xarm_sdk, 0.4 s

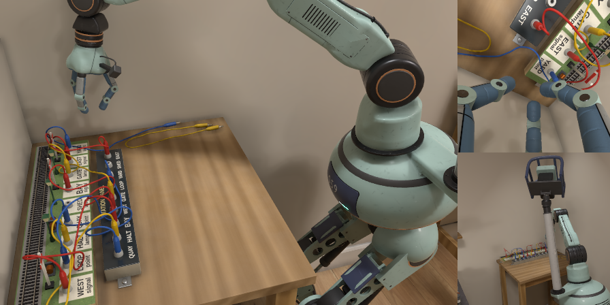R 615 -230 141, 18 1 -98, 98 12 18, 29, tips 0 -34 146, 15 9 147, -15 8 147. Base. Camera 557 744 612, -24 -80 -55, -96 29 0
arm.set_servo_cartesian([615.0, -229.6, 141.4, 169.3, 0.7, 96.7])
arm.set_gripper_position(174)
arm.move_thumb(0.0, -33.5, 146.4)
arm.move_index(14.9, 8.6, 146.7)
arm.move_middle(-14.7, 8.5, 146.7)
base.move(0.0, 0.0, 0.0)

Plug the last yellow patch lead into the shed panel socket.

arm.set_servo_cartesian([524.0, -247.7, 134.5, 173.6, 2.4, 94.1])
arm.set_gripper_position(178)
arm.move_thumb(0.0, -34.3, 147.1)
arm.move_index(15.2, 9.0, 147.1)
arm.move_middle(-14.6, 9.0, 146.8)
